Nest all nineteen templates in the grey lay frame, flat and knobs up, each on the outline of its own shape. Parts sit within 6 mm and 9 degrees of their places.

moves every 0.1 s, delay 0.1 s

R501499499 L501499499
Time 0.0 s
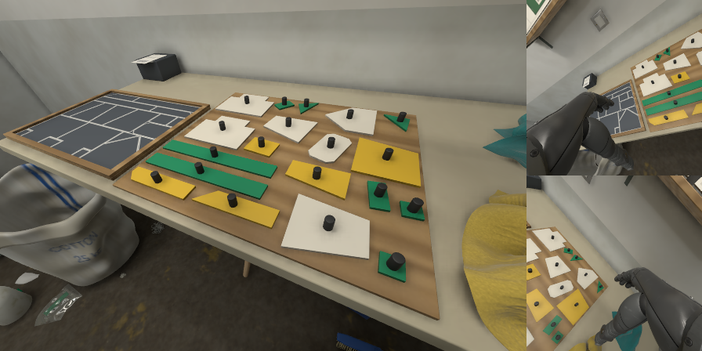C543 R560487320500600500516500599096t515488623i521606624m504606625r487607622l472604602e590493251 L423494315500600500484500401096t515512623i521394624m504394625r487393622l472396602e387509262 E510522

hold
Li501500500r500511501l500502501
Li502500500m501500500r500542494l502524507
R501499498 L501498498i502500500m502500500r502563467l506554496
Lr503551448l507561468
Ll505539455
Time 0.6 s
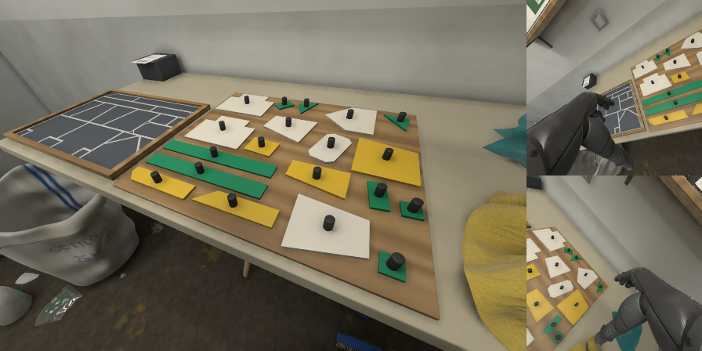C543 R560487320500600500516500599096t515488623i521606624m504606625r487607622l472604602e590493251 L423494315500600500484500401096t515512623i523395624m505394625r488449603l476437606e387509262 E510522

Ll501511465
Ll500499484
Lr500500495l500499494
R501497498 L501497498l501500497
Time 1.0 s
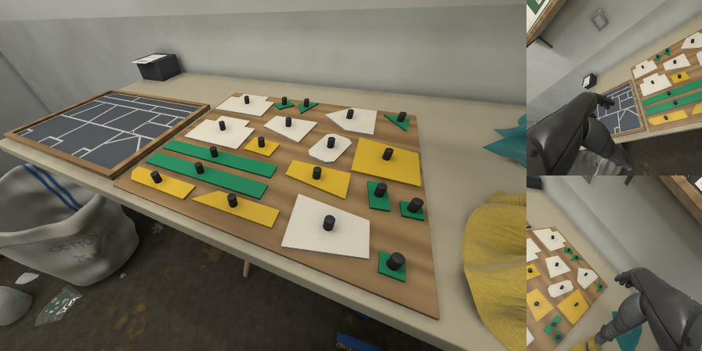C543 R560487320500600500516500599096t515488623i521606624m504606625r487607622l472604602e590493251 L423494315500600500484500401096t515512623i523394624m506394625r490460570l478461561e387509262 E510522

R501493497e499496499 L501493497e500495499
R500487496501500500500e499490498 L500487496501500500500e500490498
R500482495e499484496 L500481495e500484497
R500478495501500500500e498480495 L500478495501500500500e500481498
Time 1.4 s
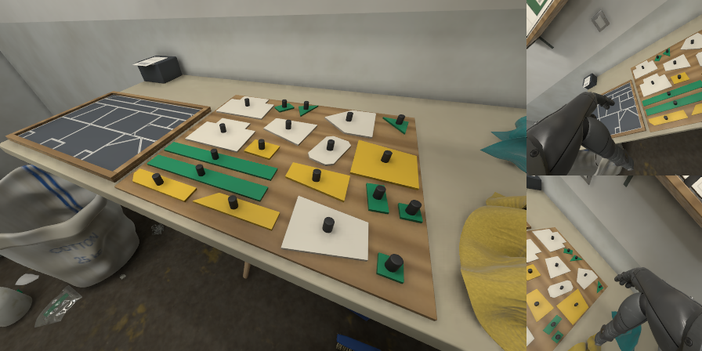C542 R560487321500600500516500599096t515488623i521606624m504606625r487607622l472604602e590493252 L424494316500600500484500401096t515512623i523394624m506394625r490460566l479461560e387509263 E510522

R501475496e496475494 L501476497e501477498
R501471498e493472494 L501472498e503474499
R501469498e490470494 L501468499e505472500
R500469499e490470494 L501468499e506472499
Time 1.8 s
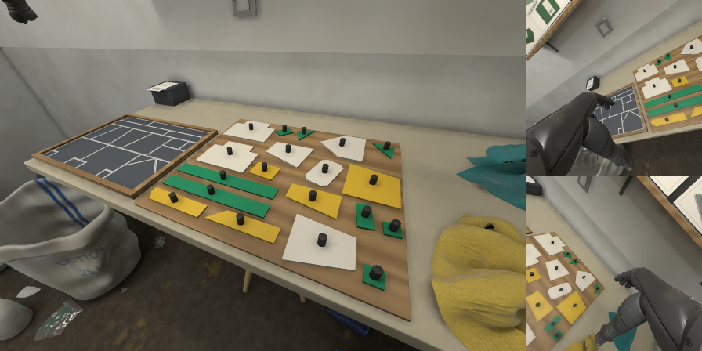C538 R562490328500600501517499599096t515488623i521606624m504606625r487607622l472604602e589495257 L425498324501600501483501401096t515512623i523394624m506394625r490460566l479461560e390513272 E510522

R501471499501500500500e491470493 L501470499e504472498
R501473499e493473493 L501473499e502475497
R501475499e493475495 L502475499501500500500e502476497
R501477499e494476495 L501477499e501477497
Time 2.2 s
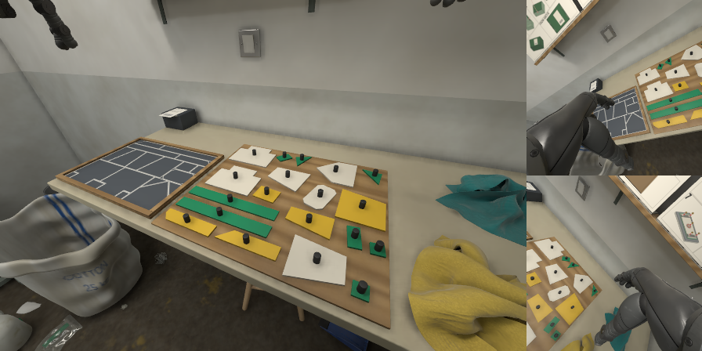C534 R563493337500600501517499599096t515488623i521606624m504606625r487607622l472604602e588498263 L427500333501600501483501401096t515512623i523394624m506394625r490460566l479461560e393516280 E510522

R501477499e493475495 L501476499e502477497
R501477499e493476495 L501476499e503477497
R501477499500500500500e492476496 L501476499e503477498
R502478499e493477497 L501477499e502478497
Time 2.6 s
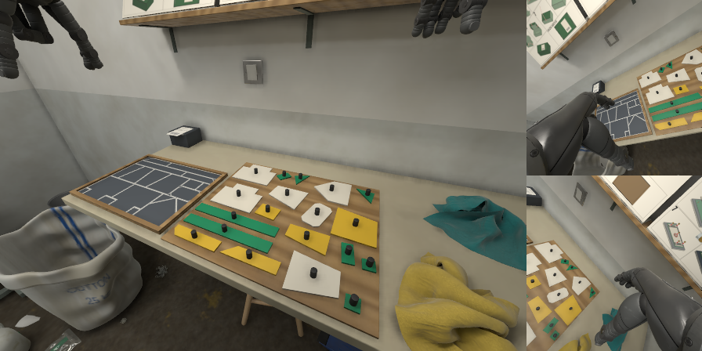C531 R565495344500600501517499599096t515488623i521606624m504606625r487607622l472604602e586500268 L428503341501600501483501401096t515512623i523394624m506394625r490460566l479461560e395518285 E510522

R502478499e494477496 L501477499e502478498
R502478499e494476496 L502477500e503477498
R501478499e493477497 L502478499e503478498
R501478500e492477497 L501478499e503478498
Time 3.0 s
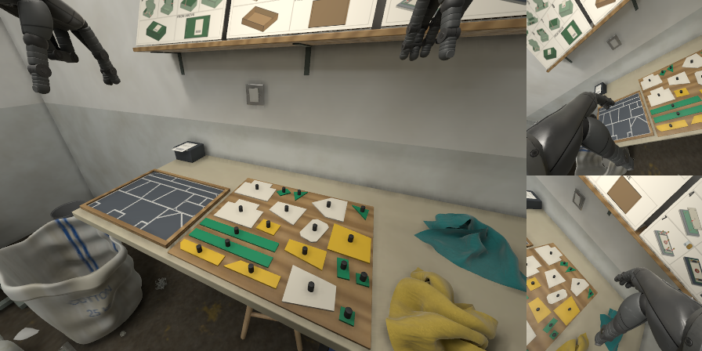C528 R566498350500600501517499598096t515488623i521606624m504606625r487607622l472604602e585503273 L430505348501600501483501402096t515512623i523394624m506394625r490460566l479461560e397522291 E510522

R501478500e492478498 L501478499e503478498
R501478500e493477498 L501478500e504478499
R501479499500500500500e494478498 L502478500e503478499
R501478499e492477498 L501477499500500500500e504478500
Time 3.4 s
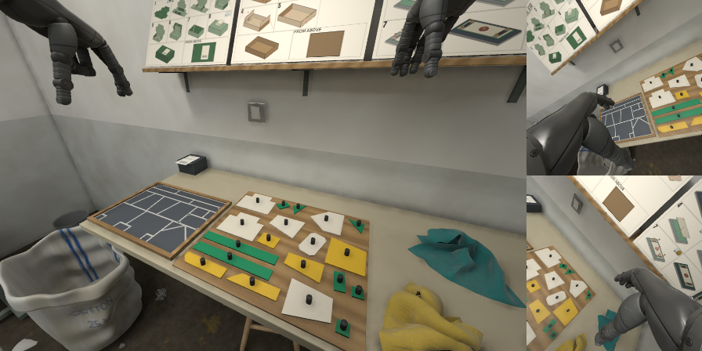C526 R567499355500600501517499598096t515488623i521606624m504606625r487607622l472604602e583503276 L431507352501600501483501402096t515512623i523394624m506394625r490460566l479461560e399522295 E510522

R502478499e493478498 L501478499e504479500
R502477500e492477498 L501477499e504478500
R501478500e493477499 L501477499500500501500e504478500
R501478499500500500500e493477499 L502477499e504478500
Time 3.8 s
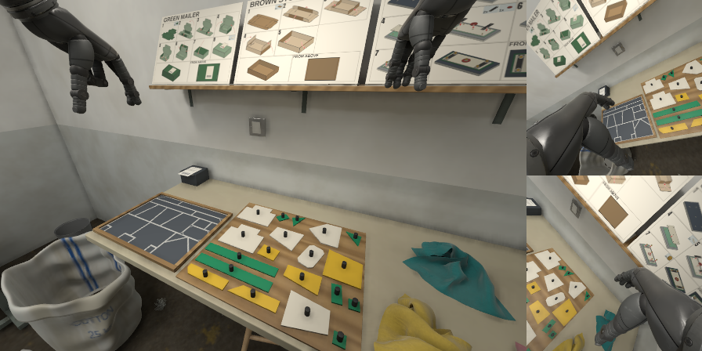C524 R568501360500600501517499598096t515488623i521606624m504606625r487607622l472604602e581503279 L431508357501600501483501402096t515512623i523394624m506394625r490460566l479461560e401523299 E510522

R501479499e494478499 L502478500e504479501
R502479499e493478499 L501478500500500500500e503480501
R501480500e494479499 L501479499e503481501
R501479499500500500500e494479500 L501479499e503481502
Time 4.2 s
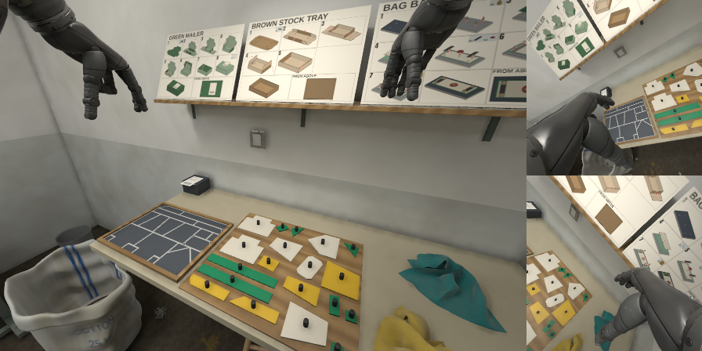C523 R569502363500600500517500598096t515488623i521606624m504606625r487607622l472604602e579504282 L432509360500600501483501402096t515512623i523394624m506394625r490460566l479461560e403524302 E510522

R501479499e495479500 L501479499e503481502
R502479499e497479500 L502479499500500500500e503480502
R502482500e502480500 L502481499e500482501
R502486499e507483500 L502485499e498484500
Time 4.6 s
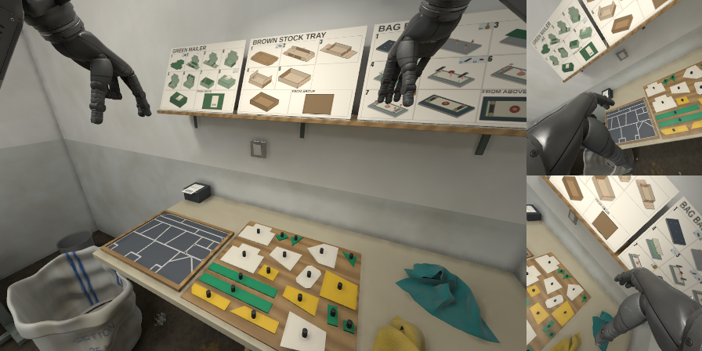C522 R569503366500600500517500598096t515488623i521606624m504606625r487607622l472604602e578506284 L433510363500600500483500402096t515512623i523394624m506394625r490460566l479461560e404527305 E510522

R501490499e506488500 L501489499500500500500e498489500
R501495498e503495501
Re498498501
hold
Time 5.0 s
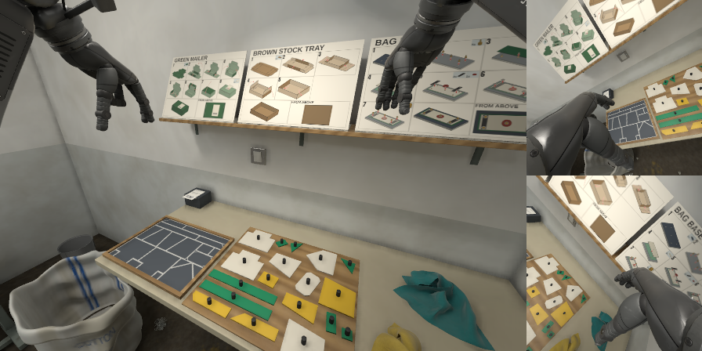C522 R569505366500600500517500598096t515488623i521606624m504606625r487607622l472604602e580507284 L433512363500600500483500402096t515512623i523394624m506394625r490460566l479461560e403529305 E510522

hold
hold
hold
B501501497
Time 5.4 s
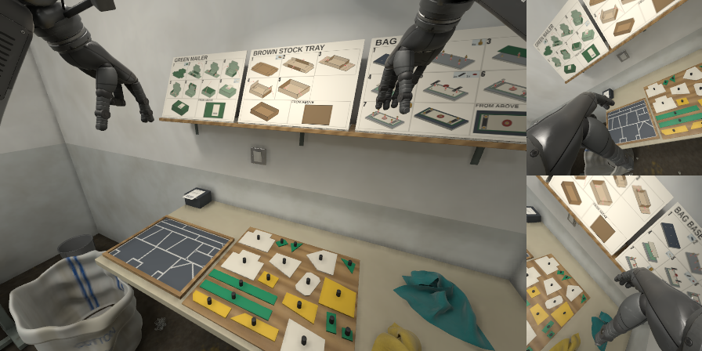C522 R569505366500600500517500598096t515488623i521606624m504606625r487607622l472604602e580507284 L433512363500600500483500402096t515512623i523394624m506394625r490460566l479461560e404528305 E510522

B505506489
B511514475
B518522460
B524528447
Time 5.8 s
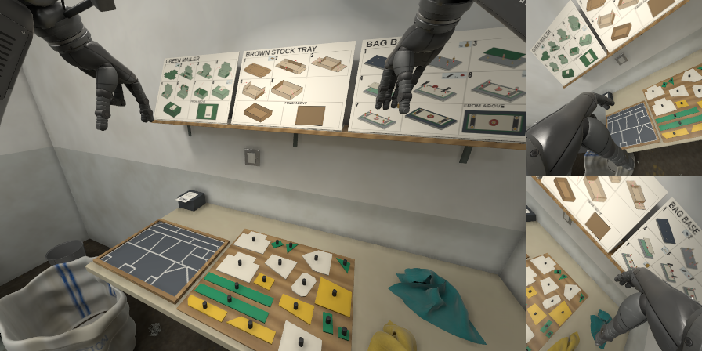C522 R569504366500600501517499598096t515488623i521606624m504606625r487607622l472604602e579507286 L432511363500600501483501402096t515512623i523394624m506394625r490460566l479461560e403528304 E510522

B529533437
B533537430
B536539425
B537540421
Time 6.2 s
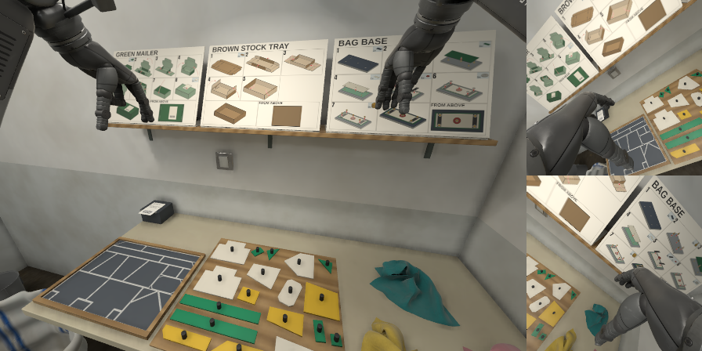C522 R569505366500600500517500598096t515488623i521606624m504606625r487607622l472604602e580507285 L433512363500600500483500402096t515512623i523394624m506394625r490460566l479461560e404528306 E510522

B536539422
B534538426
B531535433
B526530444
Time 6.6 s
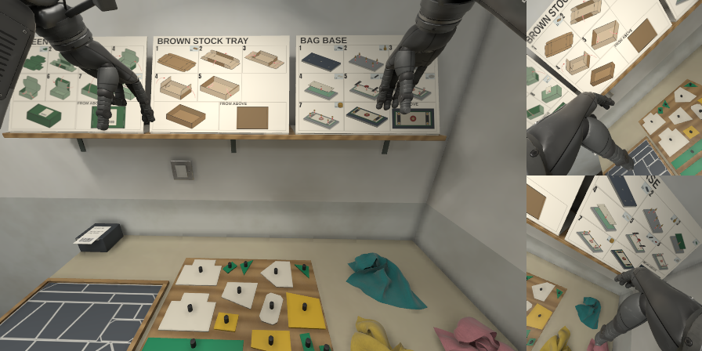C522 R569505366500600500517500598096t515488623i521606624m504606625r487607622l472604602e581507283 L433512363500600500483500402096t515512623i523394624m506394625r490460566l479461560e405528305 E510522

B521524454
B514517467
B508509481
R503499495
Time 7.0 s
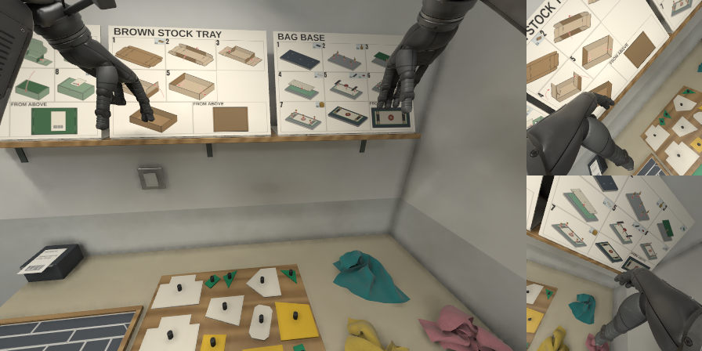C522 R570505365500600500517500598096t515488623i521606624m504606625r487607622l472604602e582506282 L433512362500600500482500402096t515512623i523394624m506394625r490460566l479461560e405528304 E510522

hold
hold
hold
hold
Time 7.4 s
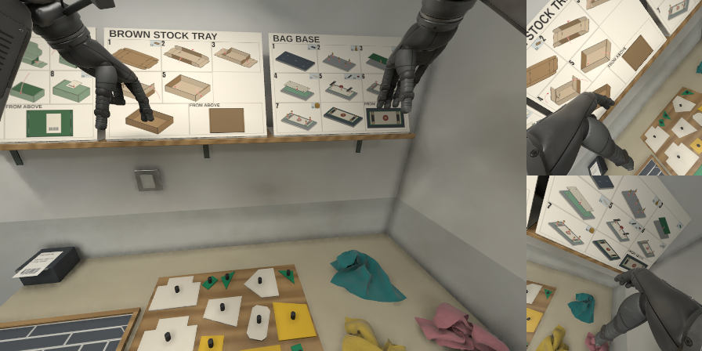C522 R569504366500600501517499598096t515488623i521606624m504606625r487607622l472604602e580507284 L433511363500600500482500402096t515512623i523394624m506394625r490460566l479461560e403528306 E510522

hold
hold
hold
hold
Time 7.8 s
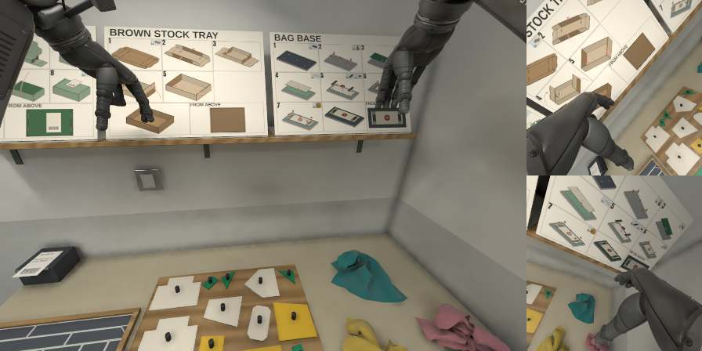C522 R569505366500600500517500598096t515488623i521606624m504606625r487607622l472604602e580507284 L433512363500600500483500402096t515512623i523394624m506394625r490460566l479461560e404528305 E510522

hold
hold
E502502
E514519
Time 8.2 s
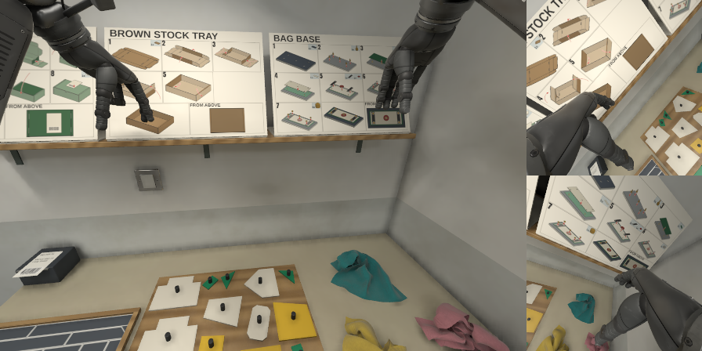C522 R569505366500600500518500598096t515488623i521606624m504606625r487607622l472604602e580507284 L433512363500600500482500402096t515512623i523394624m506394625r490460566l479461560e404528306 E510522

E537548
E561580
E576601
E575600
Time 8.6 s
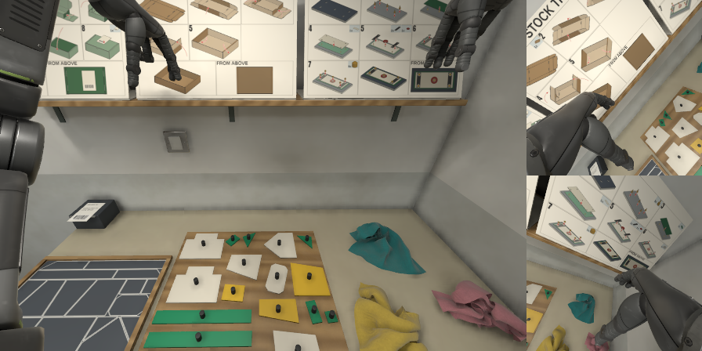C540 R599499349500600500540500592096t515488623i521606624m504606625r487607622l472604602e590501266 L466506378500600500460500408096t515512623i523394624m506394625r490460566l479461560e424523329 E524540

E558577
hold
hold
hold
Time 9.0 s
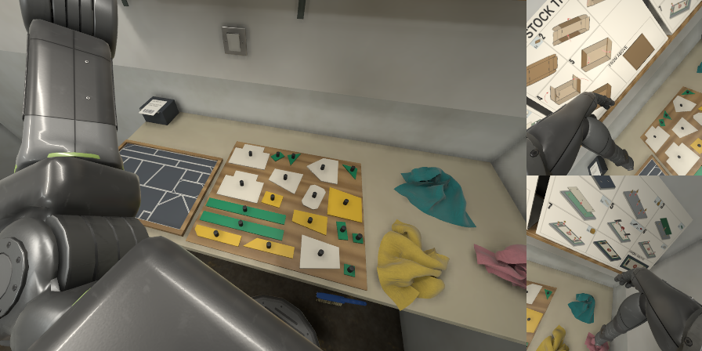C552 R615496335500600500554500584096t515488623i521606624m504606625r487607622l472604602e594498255 L488503385500600500446500416096t515512623i523394624m506394625r490460566l479461560e440520342 E533552

hold
hold
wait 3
Le492494495
Le487490492
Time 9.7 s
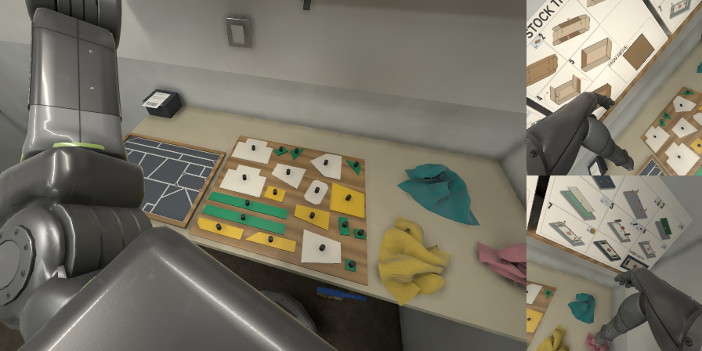C552 R616496334500600500554500584096t515488623i521606624m504606625r487607622l472604602e594498254 L489503385500600500446500416096t515512623i523394624m506394625r490460566l479461560e439519342 E533552

Le485488490
Le488489491
Le489489490
Le489489490
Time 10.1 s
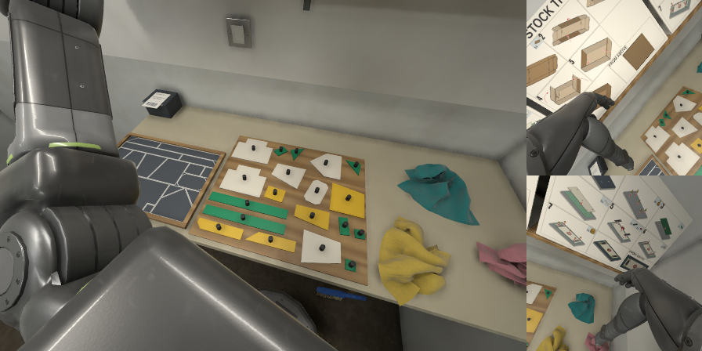C552 R616496334500600500554500584096t515488623i521606624m504606625r487607622l472604602e595498254 L489503385500600500446500416096t515512623i523394624m506394625r490460566l479461560e434515338 E533552

Le491490491
hold
hold
hold
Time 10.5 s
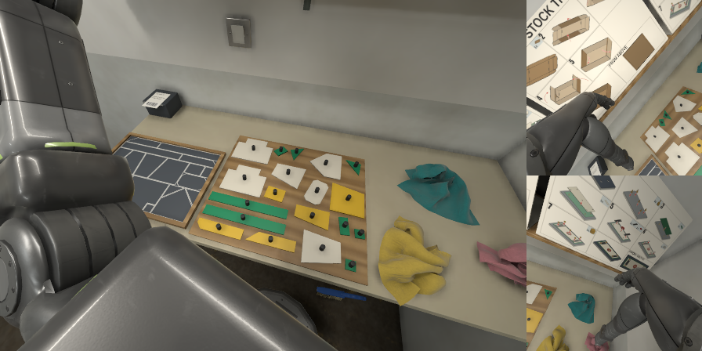C552 R616496335500600500554500584096t515488623i521606624m504606625r487607622l472604602e594498255 L489503385500600500446500416096t515512623i523394624m506394625r490460566l479461560e432512336 E533552

R501499496 L501504496500502500500t500499500i501503501m500501500
R502499493500501500500 L500511493500504500500t500494501i500510501m500507500
R505499486500502500500 L500527487500509500500t500488501i500515501m500512500
R508499479500503500500 L499540481500514500500t500486501i500512500m500512500
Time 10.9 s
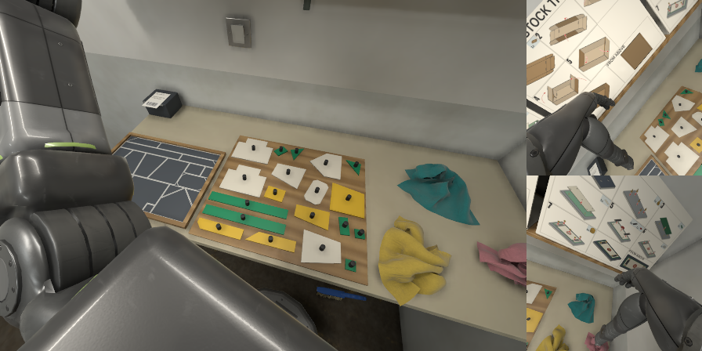C552 R617496333500600500555500583096t515488623i521606624m504606625r487607622l472604602e596498252 L489508383500600500441500419088t515506624i523405626m506400625r490460566l479461560e429516337 E533552

R511499470500505500500 L498552476500518500500t500488500i500511500m500512500e464537499
R512499465500506500500 L498555474500520500500t500489500i500511500m500512500e463538495
R514499462500506500500 L499557473500521500500t500487500i500511500m500512500e465536492
R514499461501506501500 L500557473500521500500t500487500i500511500m500512500
